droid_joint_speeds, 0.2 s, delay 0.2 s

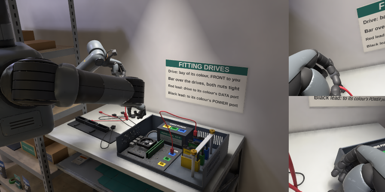R joints 74 7 -90 72 43 -64 127, 586 201 119, -2 40 -92, 90 -38 -19, 26, tips 17 26 124, 25 68 125, 6 68 124, -13 40 67. L joints 17 32 -8 126 10 -99 67, 569 285 302, 24 -20 -95, -77 -64 -6, 0, tips 17 -38 107, 24 -51 109, 6 -45 65, -13 -42 58. Torso joints 713. Base. Camera 10 -790 636, 51 79 -34, 83 -55 -3

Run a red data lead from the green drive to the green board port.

[0.12, -0.54, -0.07, -0.52, 0.27, -0.13, -0.45, 0.73, 0.000, 0.000, 0.000, 0.000, 0.000, 0.000, 0.000, 0.000, 0.000, 0.000, 0.000, 0.000, -0.02, 0.00, 0.02, 0.01, 0.01, 0.01, -0.01, 1.00, 0.000, 0.000, 0.000, 0.000, 0.000, 0.000, 0.000, 0.000, 0.000, 0.000, 0.000, 0.000, 0.000, 0.000, 0.000, 0.00]
